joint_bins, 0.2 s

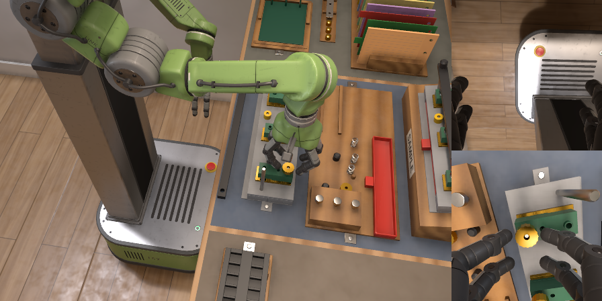R joints 3 -39 73 69 133 129 -41, 403 -219 893, 0 -1 -100, -99 16 0, 31, tips 18 -23 147, 18 23 146, -18 23 147, -18 -23 147. L joints -22 -35 -2 89 164 61 -85, 126 179 602, 0 0 -100, 0 -100 0, 126, tips 18 74 147, 18 -74 147, -18 -74 147, -18 74 147. Torso joints 777. Base. Camera 357 -750 1692, -10 55 -83, 99 17 -1

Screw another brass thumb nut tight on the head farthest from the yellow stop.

129 117 138 124 133 121 55 45 128 130 128 128 126 128 128 126 128 128 130 128 128 128 128 128 128 128 128 255 128 128 128 128 128 128 128 128 128 128 128 128 128 128 128 128
